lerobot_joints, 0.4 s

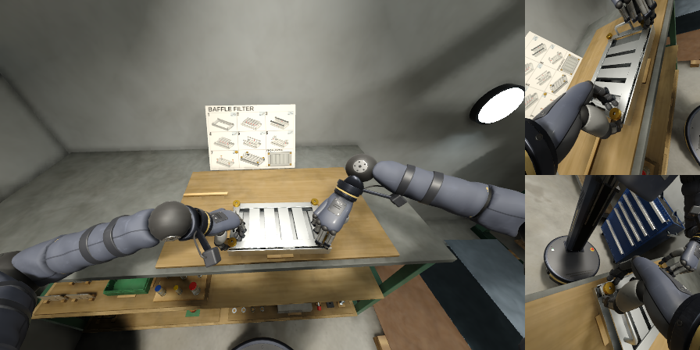R joints 82 55 -91 105 121 -82 -89, 403 -194 924, 0 0 -100, -71 71 0, 30, tips 15 24 124, 24 69 125, 6 69 125, -10 40 66, -22 39 59. L joints 52 50 -63 137 50 -74 35, 395 87 923, 0 0 -100, -71 70 0, 29, tips 15 -25 124, 24 -69 125, 6 -69 125, -10 -40 66, -21 -39 60. Torso joints 679. Base. Camera 134 -1 1399, 76 0 -65, -1 -100 0
{"right_j1.pos": 82.2, "right_j2.pos": 54.6, "right_j3.pos": -90.5, "right_j4.pos": 104.7, "right_j5.pos": 120.9, "right_j6.pos": -82.3, "right_j7.pos": -88.8, "right_grip.pos": 31, "right_thumb_x.pos": 14.9, "right_thumb_y.pos": 24.5, "right_thumb_z.pos": 124.5, "right_index_x.pos": 23.9, "right_index_y.pos": 69.4, "right_index_z.pos": 125.4, "right_middle_x.pos": 6.2, "right_middle_y.pos": 69.2, "right_middle_z.pos": 125.2, "right_ring_x.pos": -9.9, "right_ring_y.pos": 40.1, "right_ring_z.pos": 65.6, "right_little_x.pos": -21.7, "right_little_y.pos": 39.1, "right_little_z.pos": 59.4, "left_j1.pos": 52.2, "left_j2.pos": 49.5, "left_j3.pos": -63.2, "left_j4.pos": 136.9, "left_j5.pos": 50.0, "left_j6.pos": -73.5, "left_j7.pos": 34.9, "left_grip.pos": 30, "left_thumb_x.pos": 14.9, "left_thumb_y.pos": -24.7, "left_thumb_z.pos": 124.4, "left_index_x.pos": 23.9, "left_index_y.pos": -69.0, "left_index_z.pos": 125.4, "left_middle_x.pos": 6.0, "left_middle_y.pos": -68.8, "left_middle_z.pos": 125.2, "left_ring_x.pos": -9.9, "left_ring_y.pos": -40.1, "left_ring_z.pos": 65.9, "left_little_x.pos": -21.0, "left_little_y.pos": -39.4, "left_little_z.pos": 59.6, "t1.pos": 679.1, "forward.pos": 0.0, "left.pos": 0.0, "turn_left.pos": 0.0}

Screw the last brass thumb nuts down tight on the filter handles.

{"right_j1.pos": 82.2, "right_j2.pos": 54.6, "right_j3.pos": -90.5, "right_j4.pos": 104.9, "right_j5.pos": 120.8, "right_j6.pos": -82.2, "right_j7.pos": -88.7, "right_grip.pos": 22, "right_thumb_x.pos": 14.9, "right_thumb_y.pos": 29.5, "right_thumb_z.pos": 124.5, "right_index_x.pos": 23.9, "right_index_y.pos": 64.4, "right_index_z.pos": 125.4, "right_middle_x.pos": 6.2, "right_middle_y.pos": 64.2, "right_middle_z.pos": 125.2, "right_ring_x.pos": -9.9, "right_ring_y.pos": 40.0, "right_ring_z.pos": 65.6, "right_little_x.pos": -21.5, "right_little_y.pos": 39.8, "right_little_z.pos": 59.1, "left_j1.pos": 52.3, "left_j2.pos": 49.5, "left_j3.pos": -63.2, "left_j4.pos": 136.8, "left_j5.pos": 50.2, "left_j6.pos": -73.5, "left_j7.pos": 34.8, "left_grip.pos": 21, "left_thumb_x.pos": 14.9, "left_thumb_y.pos": -29.7, "left_thumb_z.pos": 124.4, "left_index_x.pos": 23.8, "left_index_y.pos": -64.0, "left_index_z.pos": 125.4, "left_middle_x.pos": 6.0, "left_middle_y.pos": -63.8, "left_middle_z.pos": 125.2, "left_ring_x.pos": -9.9, "left_ring_y.pos": -40.0, "left_ring_z.pos": 65.9, "left_little_x.pos": -20.7, "left_little_y.pos": -39.4, "left_little_z.pos": 59.7, "t1.pos": 679.1, "forward.pos": 0.0, "left.pos": 0.0, "turn_left.pos": 0.0}
